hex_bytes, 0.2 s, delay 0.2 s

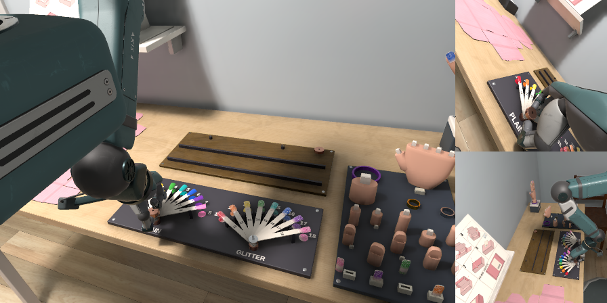R -184 444 441, 5 100 0, 6 0 100, 15, tips 17 26 106, 17 68 108, 6 43 74. Base. Camera 1273, -5 56 83, 100 9 0

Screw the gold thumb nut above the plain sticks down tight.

7FE8118007F277772BD86800800800800800800800800800800800800
